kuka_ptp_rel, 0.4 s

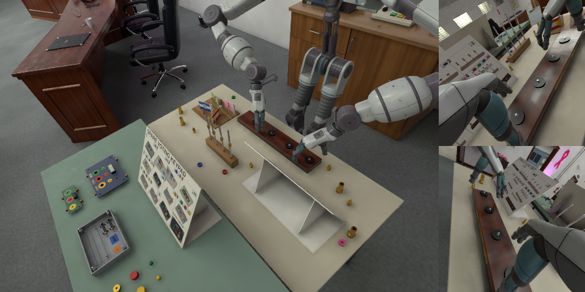R joints 71 39 -105 117 25 -48 56, 481 24 72, 0 -1 -100, 69 72 -1, 119, tips 22 -12 152, 33 129 154, 9 129 155. L joints 38 78 -69 115 43 -26 28, 479 365 70, 0 -1 -100, -88 48 -1, 119, tips 22 11 153, 34 -129 154, 9 -130 154. Torso joints 566. Base. Camera 1160 815 1017, -31 -61 -73, -80 58 -14

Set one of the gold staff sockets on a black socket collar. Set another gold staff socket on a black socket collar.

R: PTP_REL {A1 5.30, A2 4.12, A3 -1.18, A4 -0.61, A5 6.79, A6 4.58, A7 -4.78}
R: GRIP(85.5)
R: SET_thumb({thumb_x -0.7, thumb_y 14.8, thumb_z 0.4})
R: SET_index({index_x 0.4, index_y -16.0, index_z 0.4})
R: SET_middle({middle_x 0.0, middle_y -14.1, middle_z -0.3})
L: PTP_REL {A1 4.63, A2 4.25, A3 -2.06, A4 -1.22, A5 16.95, A6 2.64, A7 -16.93}
L: GRIP(89.2)
L: SET_thumb({thumb_x -0.2, thumb_y -14.3, thumb_z 0.4})
L: SET_index({index_x -0.2, index_y 11.6, index_z 0.1})
L: SET_middle({middle_x 0.0, middle_y 13.9, middle_z 0.0})
